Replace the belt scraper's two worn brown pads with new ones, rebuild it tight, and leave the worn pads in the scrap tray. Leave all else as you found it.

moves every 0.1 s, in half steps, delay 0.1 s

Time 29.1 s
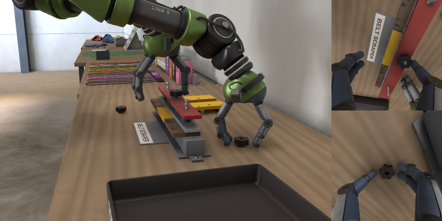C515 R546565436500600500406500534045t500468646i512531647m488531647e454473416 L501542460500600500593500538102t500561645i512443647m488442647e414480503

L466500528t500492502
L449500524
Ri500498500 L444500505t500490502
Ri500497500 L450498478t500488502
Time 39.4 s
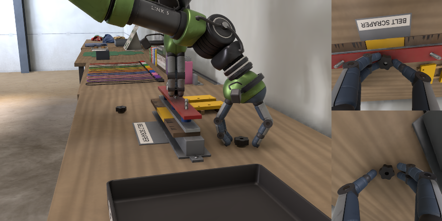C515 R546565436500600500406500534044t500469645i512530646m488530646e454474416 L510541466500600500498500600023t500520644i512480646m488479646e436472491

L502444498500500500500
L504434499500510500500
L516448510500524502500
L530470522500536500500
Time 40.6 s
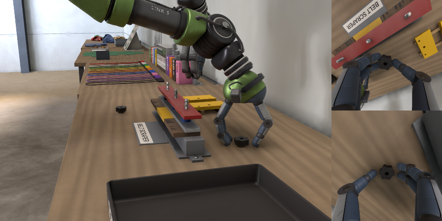C515 R546565436500600500406500534044t500469645i512530647m488530646e454474416 L523532473500600500544500590023t500519644i512480646m488479646e437472495

L534518525500546500500
L536524525500546500500
L536538525500546498500
L534554525500544498500i500519493
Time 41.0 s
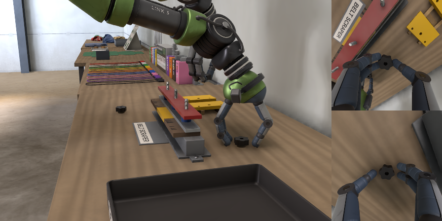C515 R546565436500600500406500534044t500469645i512530647m488530646e454474416 L530535478499600500569500572023t500520644i512480646m488479646e438472497

L525584518500534498500t500479492
Ri500500499 L518606513500524498500t500480492
L509614507m500518493
L503606504
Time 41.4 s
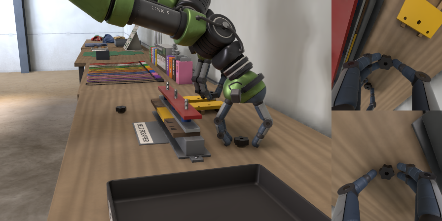C515 R546565436500600500406500534044t500469645i512530647m488530646e454474416 L535550481500600500582500557023t500520644i512480646m488479646e441471498

L498582500
L496556499t500485494i500514495m500514495
L496528499t500495499i500505499m500505499
Lt500501500i500499500m500499500
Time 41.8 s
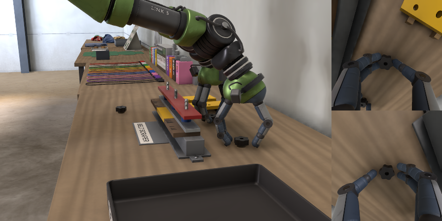C515 R546565436500600500406500534044t500469645i512530646m488530646e454474416 L535564481500600500583500556024t500520644i512480646m488479646e449466496

Lt500502500i500498500m500498500
Lt500502500i500497500m500497500
L498498502t500503500i500496500m500496500
Lt500508500i500492500m500492500
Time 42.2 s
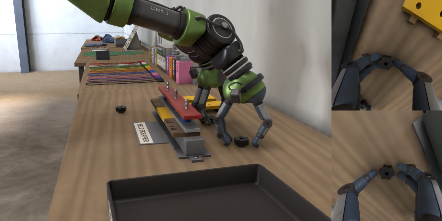C515 R546565436500600500406500534044t500469645i512530646m488530646e454474416 L535565481500600500583500556029t500523645i512477646m488477646e449465495

Li500491500m500491500
Li500495500m500495500
Lt500502500m500499500
Lt500501501
Ri500500501m500499501 L498496500
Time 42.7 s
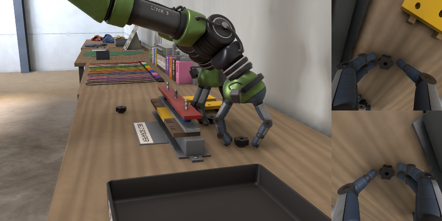C515 R546565436500600500406500534044t500469645i512530646m488530646e454474416 L535565481500600500583500556044t500530645i512470646m488469646e449466496

hold
hold
hold
R498482500 L496482501
R498460500 L496464501
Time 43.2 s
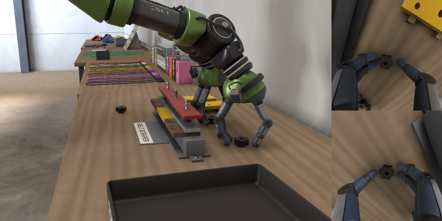C515 R546565436500600500406500534044t500469645i512530647m488530647e454474416 L535564481500600500583500556045t500531646i512470646m488470646e449466496

R498422500 L498434500
R494394501m500501499 L496410501
R481376505500492500500 L488390502500504500500
R463376512500484500500 L476386504500508500500
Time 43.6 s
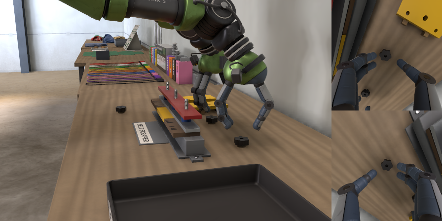C515 R546552436500600500406500534044t500469645i512530647m488529647e450476414 L535553481500600500583500556045t500531646i512470646m488470646e444469498

R438402520500472500500 L452400506500518500500
R417436525500462500500 L429422509500528500500
R401472530498454500500 L409454511500538502500
R396492531500452500500 L401478512500542502500
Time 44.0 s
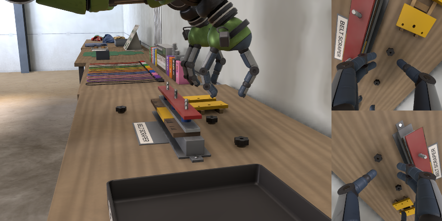C515 R535536439500600500402500518044t500469645i512530647m488530646e439479411 L527537482501600500588499547045t500531646i512470646m488470646e432475502

R399502530500454500500 L403496511500540502500
R407504529500458502500 L410504510500536500500
R425504524500466502500 L431504509500530500500
R446504517500474502500 L450504506500522500500
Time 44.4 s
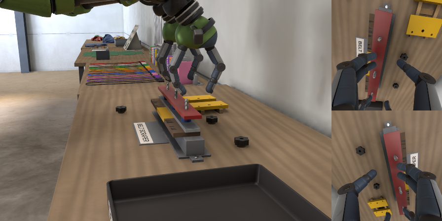C515 R519536444500600500400500491044t500469645i512530647m488530646e424481406 L511536484500600500597500525045t500531646i512470646m488470646e414480508

R469504509 L472502504
hold
hold
hold
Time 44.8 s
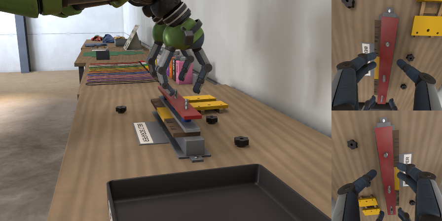C515 R513537446500600500402500482044t500469645i512530647m488530646e419481404 L507536485500600500598500518045t500531646i512470646m488470646e408481510

hold
L498498498
hold
R496498501 L498500498
R496496503 L498500498
hold
L498500498
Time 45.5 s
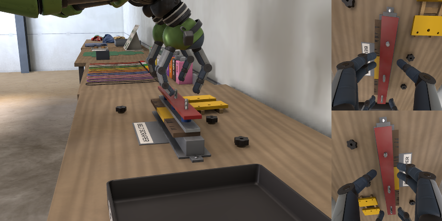C515 R513537446500600500402500483044t500469645i512530647m488530646e419481404 L507536484500600500598500518045t500531646i512470646m488470646e408481510

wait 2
Lt500502500i500498501m500498501
Lt500513503i500488503m500488503
Lt500528503i500475503m500474503
Lt500537500i500463500m500463500
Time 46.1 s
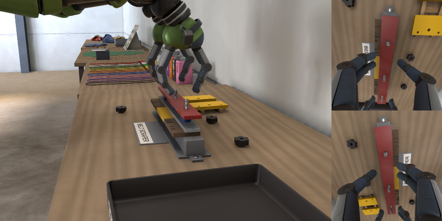C515 R513536446500600500402500483044t500469645i512530647m488530646e419481404 L507536484500600500598500518051t500534646i512466647m488467647e408481510

hold
Lt500519497i500480497m500480497
Lt500509498i500491498
hold
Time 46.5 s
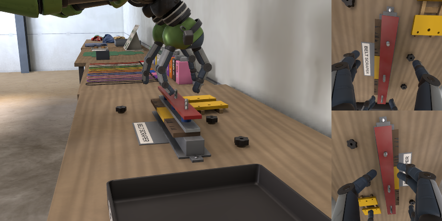C515 R513536446500600500402500483044t500469645i512530647m488530646e419481404 L507536484500600500598500518123t500571647i512431648m488431648e408481510

hold
Rt500498501i500502501m500502501
Rt500487503i500512502m500512503
Rt500472503i500528503m500523503
Rt500465500i500533500m500536500
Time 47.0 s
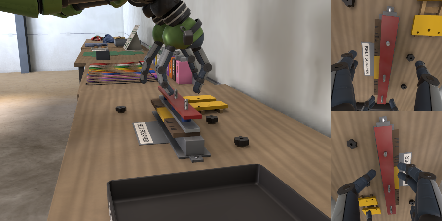C515 R513536446500600500402500483051t500465647i512533648m488533648e419481404 L507536484500600500598500518126t500575646i512427647m488426647e408481510

Rt500469497i500531497m500533497
Rt500481496i500520496
hold
hold
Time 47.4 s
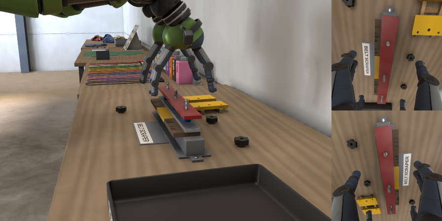C515 R513536446500600500402500483125t500428646i512570648m488571647e419481404 L507536484500600500598500518126t500575646i512427647m488426647e408481510

hold
R498506500t500505500i500495500m500495500 L498506500t500495500i500504500m500505500
R498514500t500510500i500491500m500490500 L498512500t500491500i500508500m500509500
R498520500t500512500i500488500m500488500 L498518500t500489499i500511499m500511499
R498520500t500512500i500489500m500489500 L498518500t500490499i500510499m500510499
